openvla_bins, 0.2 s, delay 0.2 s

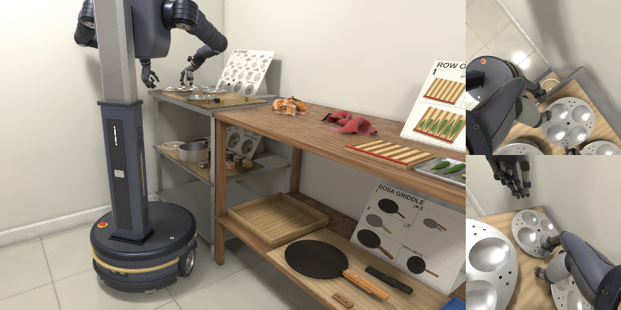R -288 -438 2091, -2 95 32, -87 -18 46, 29, tips 15 25 124, 24 69 125, 7 69 125, -10 40 66, -21 39 60. L -473 -443 2031, 57 41 72, 61 -79 -3, 23, tips 15 -28 124, 24 -66 126, 7 -66 125, -10 -40 66, -21 -40 60. Base. Camera 1168, 2 -95 -33

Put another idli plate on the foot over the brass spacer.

128 134 130 128 128 128 76 128 128 128 128 128 128 128 128 128 128 128 128 128 128 128 136 130 136 128 129 128 60 128 128 128 128 128 128 128 128 128 128 128 128 128 128 128 128 128 128
